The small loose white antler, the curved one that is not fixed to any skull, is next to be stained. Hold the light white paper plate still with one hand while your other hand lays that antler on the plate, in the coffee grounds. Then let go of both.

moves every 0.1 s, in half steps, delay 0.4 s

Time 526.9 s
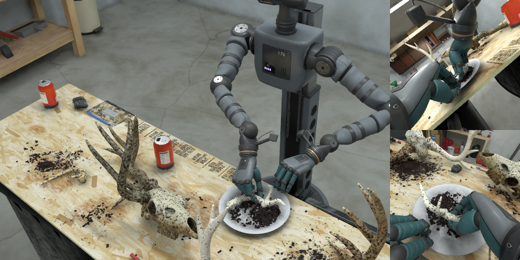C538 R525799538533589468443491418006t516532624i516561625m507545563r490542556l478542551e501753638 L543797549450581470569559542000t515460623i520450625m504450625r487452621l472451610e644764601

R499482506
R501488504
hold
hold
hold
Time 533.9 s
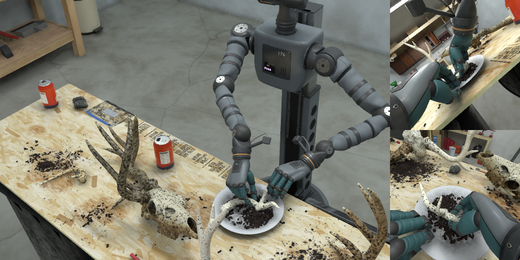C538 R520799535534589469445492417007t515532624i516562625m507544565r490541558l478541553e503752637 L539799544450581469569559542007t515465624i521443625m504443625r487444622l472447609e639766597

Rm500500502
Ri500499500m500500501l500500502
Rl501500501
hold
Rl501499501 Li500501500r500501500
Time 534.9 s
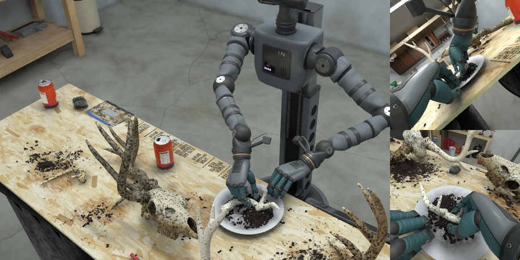C538 R520799535534589469445491417019t515523624i515571625m506543574r490540566l479539559e503752637 L539799544450581469569559542007t515465624i521443625m504443625r487444622l472447609e639766597

R490434523t500484500i500515500e460460511 L504494505t500502500i500498500m500498500r500498500l500498500
R487428533e454454516 L509492508t500502500i500497500m500497500r500497500l500497500
R485428539e453456518 L514488512t500503500i500497500m500497500r500496500l500496500
R483432546 L525480519t500507500i500492500m500491500r500491500l500489500
R482438552 L534468521t500512500i500487501m500488500r500488500l499484501
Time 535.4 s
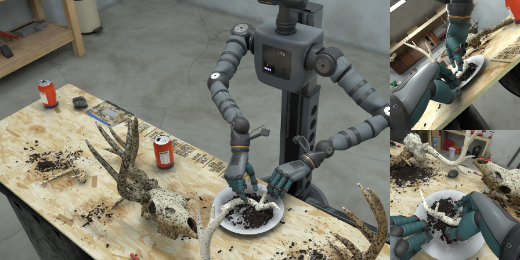C538 R518788538533589468445491417041t515509624i515586626m506544574r490540566l479539559e496747639 L539799544450581469569559542010t515466624i521442625m504442626r487443622l472446609e640766597

R482452552 L535454519t500516500i500483500m500484500r500484500l500483501
R483462546 L531446514t500518500i500482500m500483500r500482500l501480500
R483470541 L530444510t500514500i500487500m500486500r500485500l500486500
R485474539 L526446505r500490500l501491500
R487480538 L521450501i500497500e515460506
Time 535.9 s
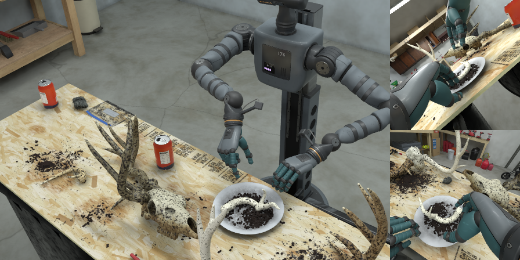C538 R514771550533589468445491417049t515503624i515590625m506544574r490540566l479539559e482738647 L546792547450581469569559542035t515478625i521428626m504429626r487430622l472429610e647758600

R485484537 L522452498l501497500
R484484538 L525448496
R485484542 L527444492e511490514
R485486542 L527444492l500499499e511508517
R485490537 L522454493l500500499e503516510
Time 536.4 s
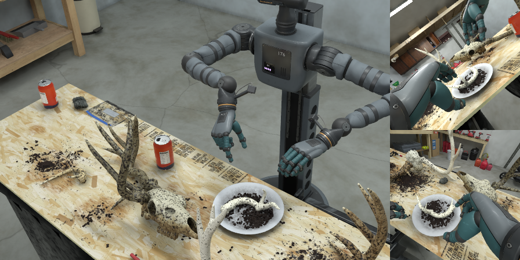C538 R509765560534589468445491417049t515503624i515590625m506544574r490540566l479539559e474735655 L553778548450581470569559542062t515492625i521415626m504415626r487414622l473414610e653745602

R488494524 L515472496
R496498511 L507488499l499500500
Ll499500500
L500498503l500500499
hold
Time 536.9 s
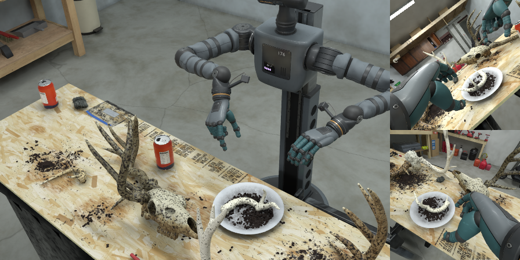C538 R505762569534589468445491417049t515503624i515590625m506544574r490540566l479539559e469734663 L559765545450581470569559542062t515492624i521415626m504415626r487414622l474415610e655746606

Ll499494498
hold
hold
hold
L498498501l500500499
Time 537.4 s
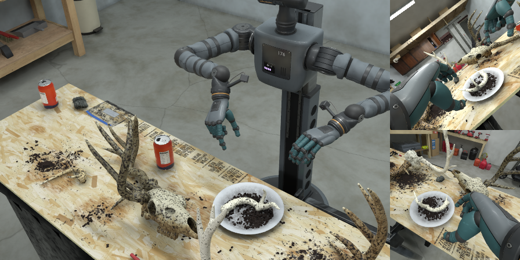C538 R505762569534589469445492417049t515503624i515590625m506544574r490540566l479539559e469734663 L559765545450581470569559542062t515492624i521415626m504415626r487414622l474418611e655746607

hold
hold
Ll499494498
hold
hold
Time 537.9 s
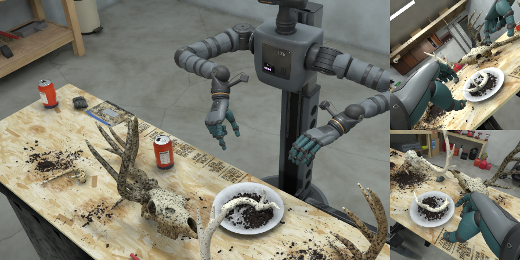C538 R505762569534589469445492417049t515503624i515590625m506544574r490540566l479539559e469734663 L559765545450581469569559542062t515492624i521415626m504415626r487414622l474418611e655746606

hold
hold
Ll499496499
hold
Ll499500500
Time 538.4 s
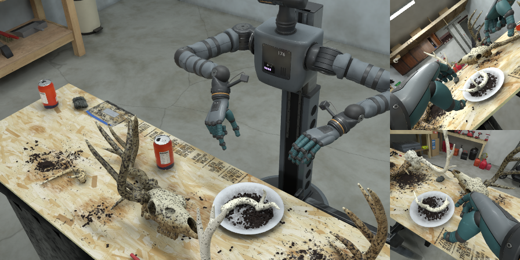C538 R505762569534589469445492417049t515503624i515590625m506544574r490540566l479539559e469734663 L559765545450581469569559542062t515492624i521415626m504415626r487414622l474416611e655746606

Ll499499499
hold
Ll500499500
Ll499495498
hold
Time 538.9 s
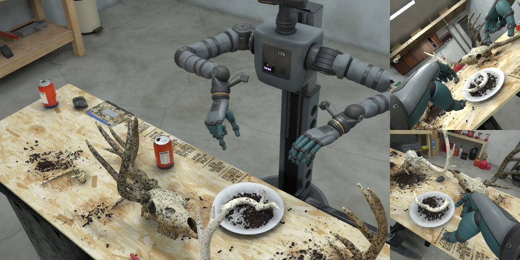C538 R505762569534589469445492417049t515503624i515590625m506544574r490540566l479539559e469734663 L559765545450581469569559542062t515492624i521415626m504415626r487414622l473416611e655746606

hold
Ll500500499
hold
Ll500500499
Ll499494498
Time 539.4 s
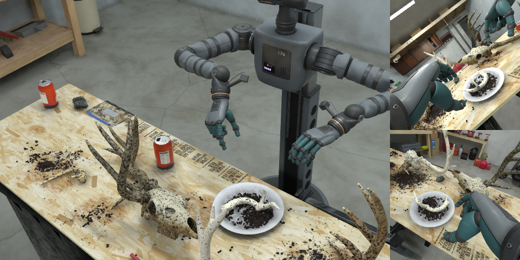C538 R505762569534589469445492417049t515503624i515590625m506544574r490540566l479539559e469734663 L559765545450581469569559542062t515492624i521415626m504415626r487414622l473415610e655746606

hold
hold
hold
Ll500500499
hold
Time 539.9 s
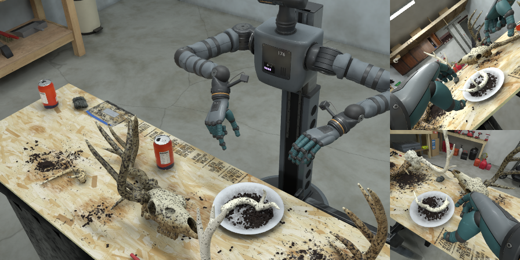C538 R505762569534589469445492417049t515503624i515590625m506544574r490540566l479539559e469734663 L559765545450581469569559542062t515492624i521415626m504415626r487414622l474417611e655746606

hold
Ll498494498
hold
hold
hold
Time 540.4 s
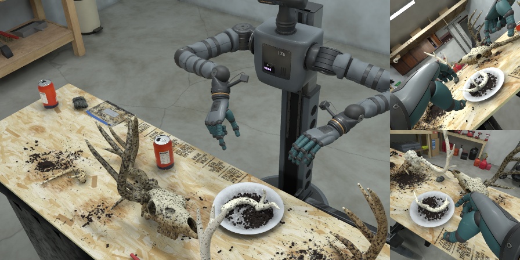C538 R505762569534589469445492417049t515503624i515590625m506544574r490540566l479539559e469734663 L559765545450581469569559542062t515492624i521415626m504415626r487414622l474419611e655746606

hold
hold
hold
hold
hold
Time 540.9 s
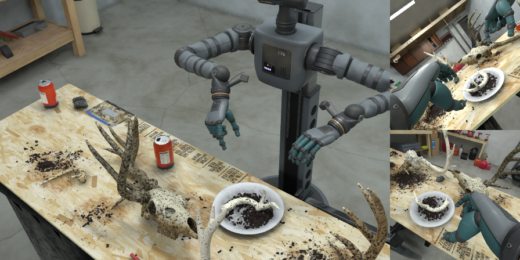C538 R505762569534589469445492417049t515503624i515590625m506544574r490540566l479539559e469734663 L559765545450581469569559542062t515492624i521415626m504415626r487414622l473416611e655746606

hold
hold
hold
hold
hold
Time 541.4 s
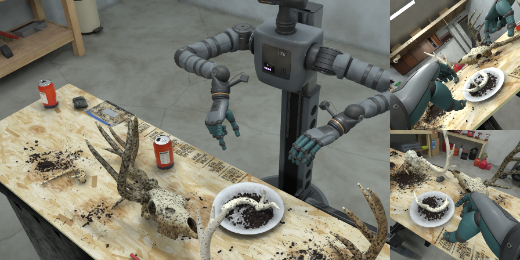C538 R505762569534589469445492417049t515503624i515590625m506544574r490540566l479539559e469734663 L559765545450581469569559542062t515492624i521415626m504415626r487414622l473416611e655746606

hold
hold
hold
hold
hold
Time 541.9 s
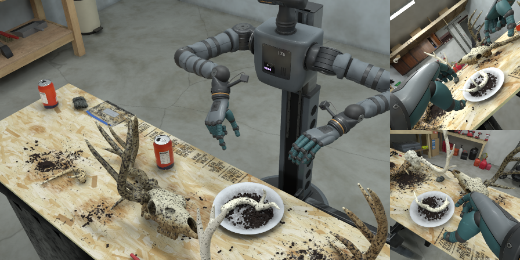C538 R505762569534589469445492417049t515503624i515590625m506544574r490540566l479539559e469734663 L559765545450581469569559542062t515492624i521415626m504415626r487414622l473416611e655746606

hold
hold
hold
hold
hold
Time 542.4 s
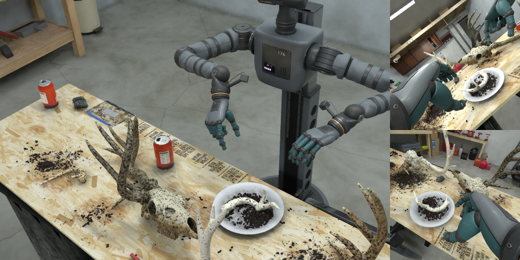C538 R505762569534589469445492417049t515503624i515590625m506544574r490540566l479539559e469734663 L559765545450581469569559542062t515492624i521415626m504415626r487414622l473416611e655746606

hold
hold
hold
hold
hold
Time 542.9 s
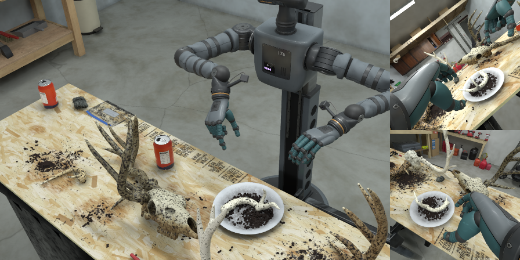C538 R505762569534589469445492417049t515503624i515590625m506544574r490540566l479539559e469734663 L559765545450581469569559542062t515492624i521415626m504415626r487414622l473416611e655746606

hold
hold
hold
hold
hold
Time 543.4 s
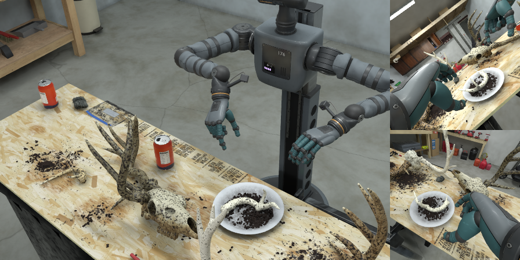C538 R505762569534589469445492417049t515503624i515590625m506544574r490540566l479539559e469734663 L559765545450581469569559542062t515492624i521415626m504415626r487414622l473416611e655746606

done
